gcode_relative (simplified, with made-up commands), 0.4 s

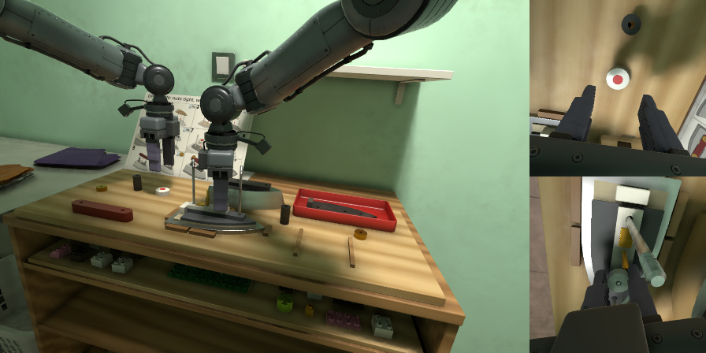R 316 -3 71, 0 0 -100, 94 34 0, 26. L 414 206 105, 0 0 -100, 100 2 0, 52. Base. Camera -204 -221 321, 92 22 -31, 25 -97 7

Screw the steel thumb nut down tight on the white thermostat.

T1 G91 G1 X3.0 Y-1.1 Z-0.2 A-0.2 B0.1 C-48.2 S0.0
